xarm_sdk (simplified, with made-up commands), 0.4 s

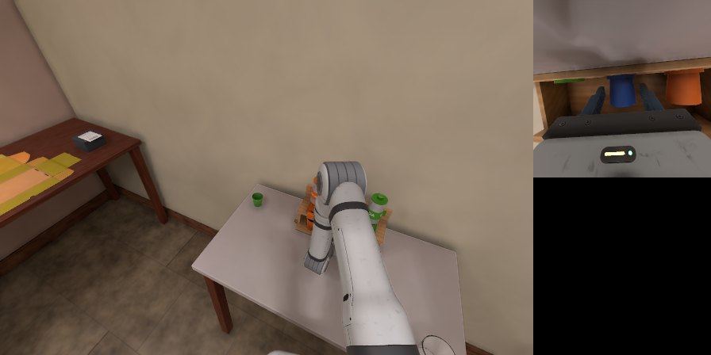R 658 5 42, 87 -36 -35, 38 92 -1, 63. Base. Camera 7 166 856, 75 14 -65, 19 -98 0
arm.set_servo_cartesian([657.8, 4.7, 41.9, -179.1, 69.6, 158.4])
arm.set_gripper_position(484)
base.move(0.0, 0.0, 0.0)

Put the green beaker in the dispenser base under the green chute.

arm.set_servo_cartesian([617.9, 43.4, 49.7, -178.9, 69.5, 158.4])
arm.set_gripper_position(553)
